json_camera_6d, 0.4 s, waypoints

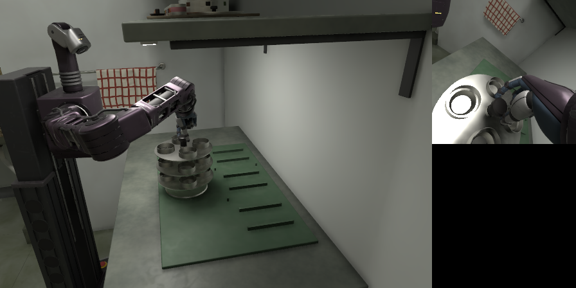R -108 -25 989, 2 92 39, -2 -39 92, 11, tips -3 21 105, 28 53 106, 6 37 59, -8 34 53, -18 34 47. Base. Camera 1424, -3 -92 -39
{"arm": {"position": [-0.108, -0.025, 0.989], "rotation": [-1.000, 0.028, -0.011, -0.021, -0.395, 0.919], "gripper": 0.011, "thumb": [-0.003, 0.021, 0.105], "index": [0.028, 0.053, 0.106], "middle": [0.006, 0.037, 0.059], "ring": [-0.008, 0.034, 0.053], "little": [-0.018, 0.034, 0.047]}, "base": [0.000, 0.000, 0.000]}

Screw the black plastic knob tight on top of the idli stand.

{"arm": {"position": [-0.108, -0.025, 0.989], "rotation": [-1.000, 0.028, -0.011, -0.021, -0.395, 0.919], "gripper": 0.000, "thumb": [0.007, 0.029, 0.104], "index": [0.021, 0.044, 0.103], "middle": [0.006, 0.037, 0.058], "ring": [-0.008, 0.034, 0.053], "little": [-0.018, 0.034, 0.046]}, "base": [0.000, 0.000, 0.000]}
